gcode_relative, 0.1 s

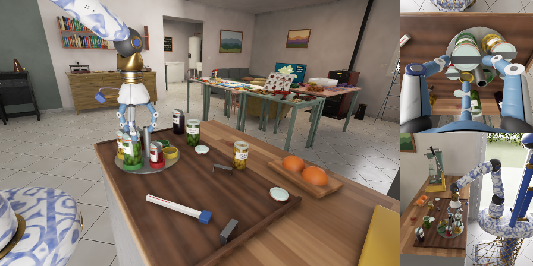R 424 147 132, 0 0 -100, 50 87 0, 68, tips 0 -43 147, 37 22 147, -35 20 146. Base. Camera 244 -432 366, 54 75 -38, 81 -58 3

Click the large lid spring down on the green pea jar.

G91 G1 X0.0 Y0.0 Z0.0 A0.0 B0.0 C0.0 S75.1
M100 (thumb) 0.0 -1.4 0.0
M100 (middle) -2.0 0.4 0.5
